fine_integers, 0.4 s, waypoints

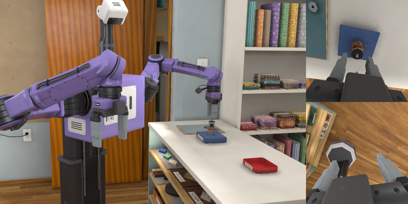R 415 -355 232, 0 0 -100, 0 -100 0, 94. L 275 549 138, 0 0 -100, 75 -67 0, 46. Base. Camera 1087 -1041 506, -59 79 -17, 80 61 1
41462,-35522,23174,-31399,7,11,9400,27519,54906,13837,28667,12817,-19,4598,0,0,0

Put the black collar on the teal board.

41469,-35539,23167,-31398,8,11,9400,27520,54839,10568,28676,12816,-10,4598,-1,0,0
